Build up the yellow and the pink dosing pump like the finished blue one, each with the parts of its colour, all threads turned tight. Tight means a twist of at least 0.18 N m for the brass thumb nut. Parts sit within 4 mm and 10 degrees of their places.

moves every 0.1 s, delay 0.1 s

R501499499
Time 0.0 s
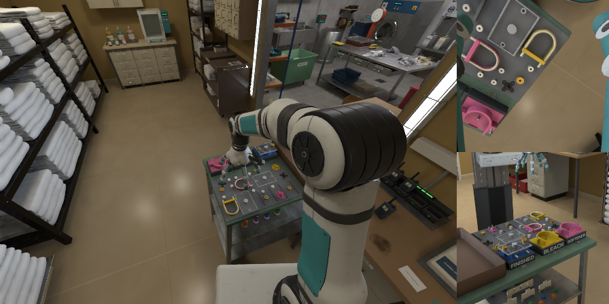C545 R512652379500600500400500497158t500410647i585472647m553573647r447573647l415472647e538538295

Ri502499499l498499499
Ri510497495l490497495
Ri519494489l481494489
Ri518494489l482494489
Ri516495489l484495489
Ri512496491l488496491
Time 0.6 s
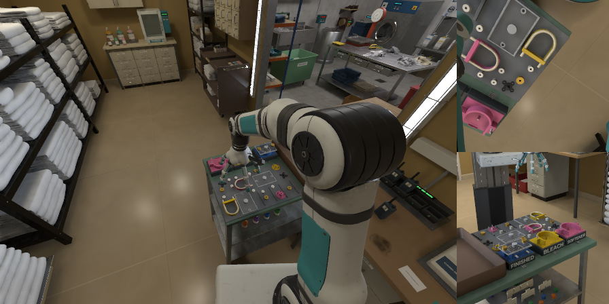C545 R512652379500600500400500497158t500410647i606466635m553573647r447573647l394466635e538538295

hold
hold
R504499498500502500500
R515500493500512500500t500504500m498497500r502497500
R528502488500523500500t500507500m496494500r504494500
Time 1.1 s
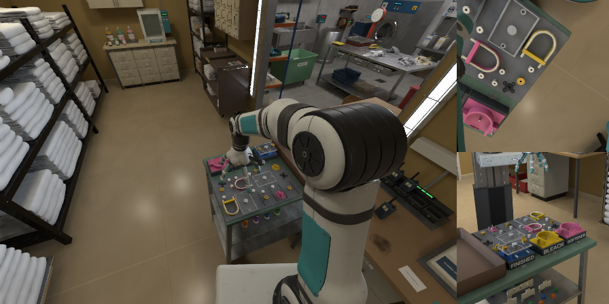C545 R513652379500600500400500501158t500410647i612463630m553573647r447573647l388463630e539538295

R535503486500532500500t500510500m494492500r506492500
R536502486500539500500t500510500m494492500r506492500
R534502486500541500500t500509500m494492500r506492500
R531502487500541500500t500506500m494492500r506492500
R529502488500542500500t500505500m494491500r506491500
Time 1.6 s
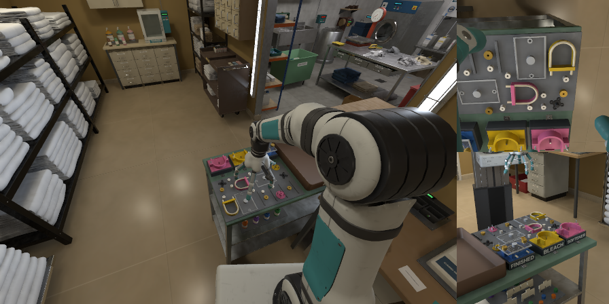C545 R533654371499600500429500570130t500426647i612463630m543559647r457559647l388463630e545535287

R528502488500542499500t500505500m494491500r506491500
R527502489500541499500t500507500m494491500r506491500
R527502489500541500500t500508500m493491500r507491500
R526502489500542500500t500508500m493491500r507491500
R526501489500542500500t500508500m493491500r507491500
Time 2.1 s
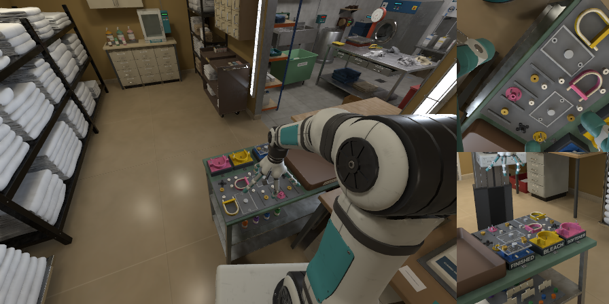C545 R547656366500600500502500600101t500437647i612463630m533546647r467546647l388463630e548534283

R526502489500541500500t500508500m493491500r507491500
R526502490500541500500t500508500m493491500r507491500
R526502490500541499500t500508500m493490500r507490500
R526502489500542499500t500509500m493490500r507490500
R526501489500542500500t500510500m493490500r507490500
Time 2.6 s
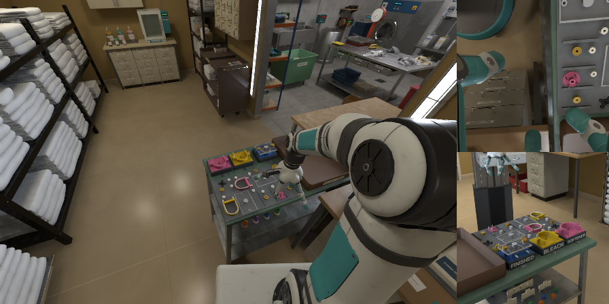C545 R562657360500600500574500568070t500449647i612463630m523532647r477532647l388463630e550533280

R527502488500541500500t500511499m493491499r507491499
R529503488500541500500t500511499m496495499r504495499
R531502488500542500500t500511500m497495500r503495500
R533502487499542500500t500511500m498497500r502497500
R535503485499540499500t500506500m500499500r500499500
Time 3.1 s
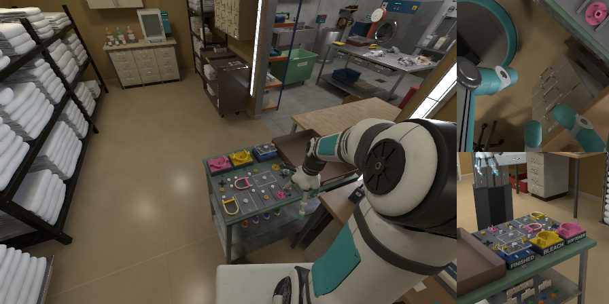C545 R578659354499600500600501493043t500467647i612463630m516522647r484522647l388463630e553533279

R533503486500533499500t500507497i499500500m495493497r505493497l501500500
R528502488500524499500t500501500i501500499m500499500r501500500l499500499
R516501493500513500500t500503501
R505500498500504500500t500506498i502500498m497496498r503496498l498500498
Rt500499500i503499497m501502500r499501500l497499497
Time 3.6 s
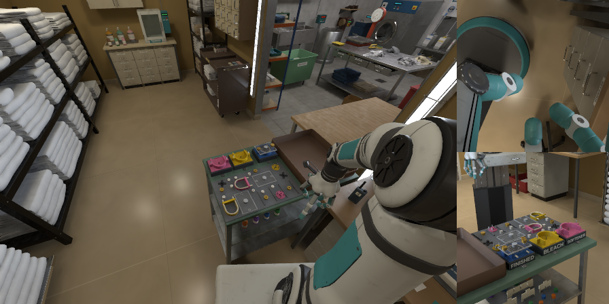C545 R589660350499600500590501456034t500474646i610464632m515519646r486520646l390464632e555533279

Rt500500501m500501500r499500500
Rm502503502r497503502
Ri504499496m501502501l496499496
hold
R501499499
hold
R500499499
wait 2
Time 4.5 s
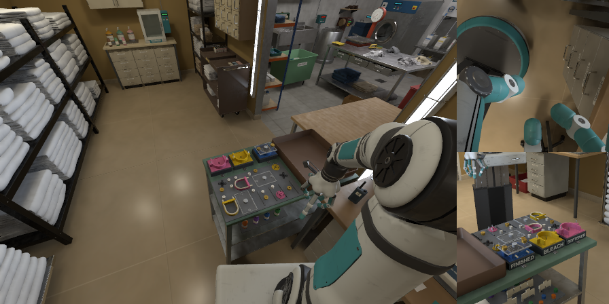C545 R590660350500600500590500456037t500474647i611464631m515522647r484521647l389464631e555533278

B503499502
B510494509
B521488519
B532483529
B540479535
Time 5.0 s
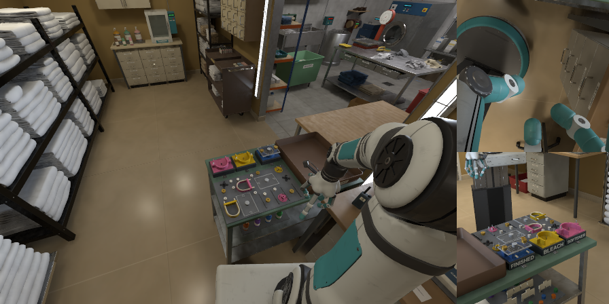C544 R590659350500600500590500456037t500474647i611464631m515522647r484521647l389464631e556533280

B545476539
B548475542
B547476542
B542479538
B535482532
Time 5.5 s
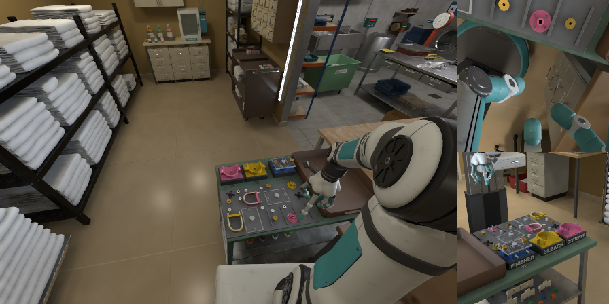C545 R589660349500600500590500456037t500474647i611464631m515522647r484521647l389464631e555533278

B527486524
B517491515
hold
hold
hold
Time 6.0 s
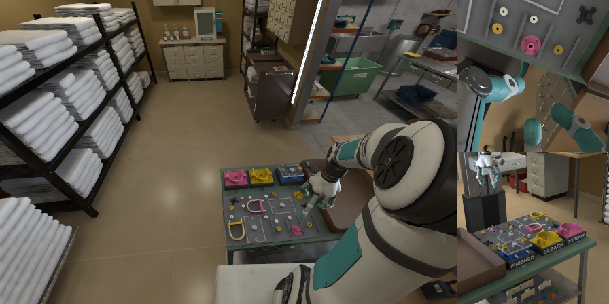C545 R589660349500600500590500456037t500474647i611464631m515522647r484521647l389464631e555533277

hold
hold
hold
hold
hold
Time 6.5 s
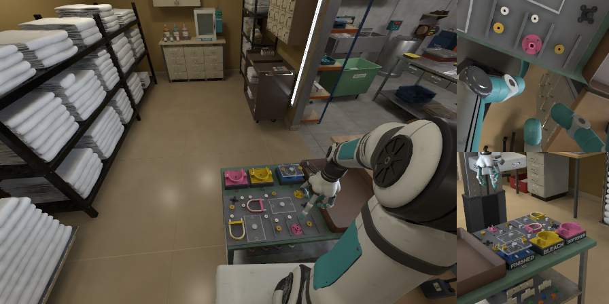C545 R589660350500600500590500456037t500474647i611464631m515522647r484521647l389464631e555533278

hold
R500502499
R500507499e500508500
R501515499e500516499
R501521499e500521501
R500525500e502521503
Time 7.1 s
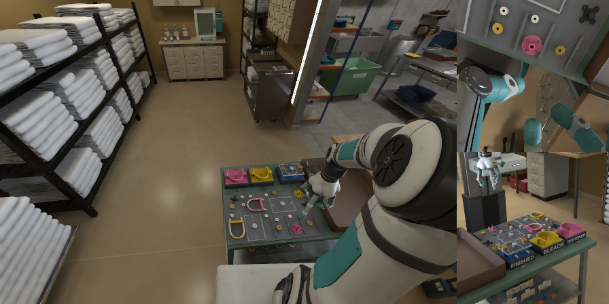C545 R590660350500600500590500456037t500474647i611464631m515522647r484521647l389464631e556534279

R500523500e501521502
R500520499e500520500
R500519499e500520499
R500519499e500520500
R501518499e500520499
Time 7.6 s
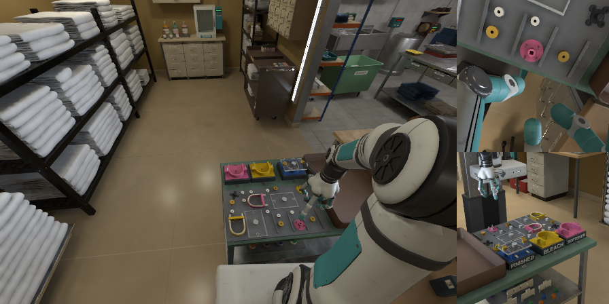C545 R589662350500600500590500456037t500474647i611464631m515522647r484521647l389464631e556534280

R501519499e500520500
R500519499e500520499
R500516499e499520497
R500509499e498516496
hold
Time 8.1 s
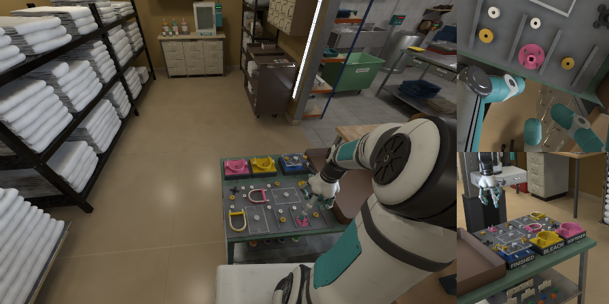C545 R589660350500600500590500456037t500474647i611464631m515522647r484521647l389464631e555534278

hold
hold
hold
hold
R500516499
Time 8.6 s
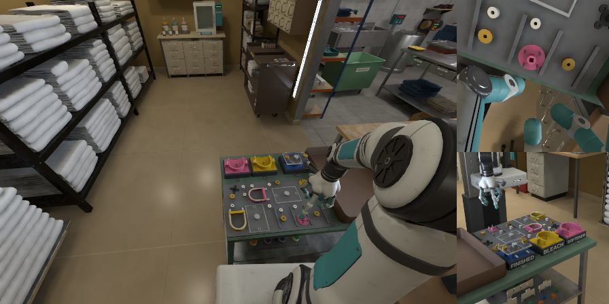C545 R589660350500600500590500456037t500474647i611464631m515522647r484521647l389464631e555533278

R499533499
R499546500
R500550500
R500543500
R500531499
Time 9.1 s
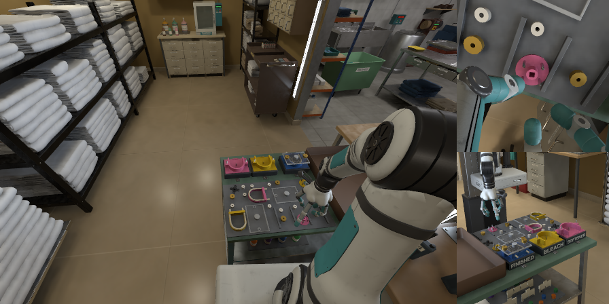C545 R589681350499600499590500456037t500474647i611464631m515522647r484521647l389464631e563539295

R500515499
R500504498
hold
hold
R498512497501499500500
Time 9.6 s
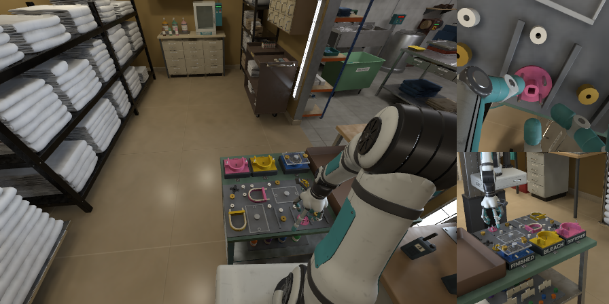C545 R589687350500600500590500456037t500474647i611464631m515522647r484521647l389464631e564540298

R496525495501498500500t500502500i502499498m499499500r502498500l498499498
R497525497t500505500m497496500r504495500
R499518499t500505500
R500509499t500505500m497496500r504495500
Rt500505500m497496500r504495500
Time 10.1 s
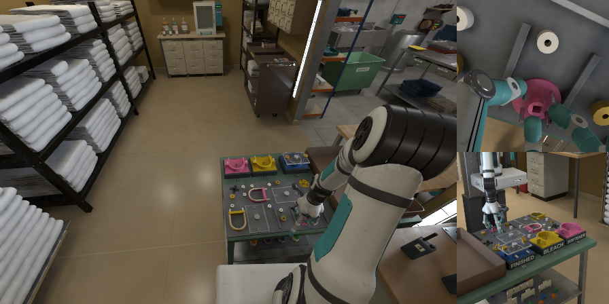C545 R588698348500600500591500458028t500478647i611464631m513519647r487517647l389464631e568545305

Rt500501499m500499499r501499499
Rt500504498i501500499m498497498r503497497l499500499
Rt500507496i498501502m496495497r504494496l502501502
Rt500508496i494502505m495494497l506502505
Rt500508496i493502506r504494497l507502506
